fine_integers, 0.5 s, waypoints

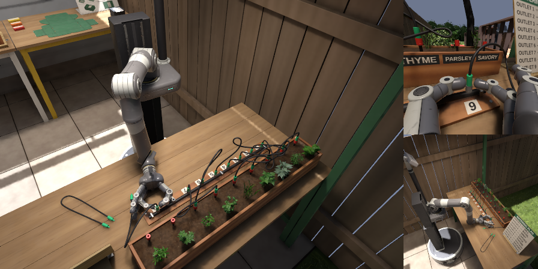R 700 -245 874, 97 -25 -4, -25 -97 0, 15, tips 0 -22 159, 30 97 175, 0 16 160, -30 97 175. Base. Camera 1258 -405 1873, -59 39 -70, 52 85 4
70028,-24496,87438,21274,-2634,20494,1508,0,-2192,15885,3034,9695,17531,0,1645,16045,-3034,9693,17519,0,0,0

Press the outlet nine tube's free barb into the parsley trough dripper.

62895,-19221,90312,25121,-3007,16004,2377,0,-2437,15807,3034,12298,15816,0,2266,15968,-3034,12339,15781,8,4,4
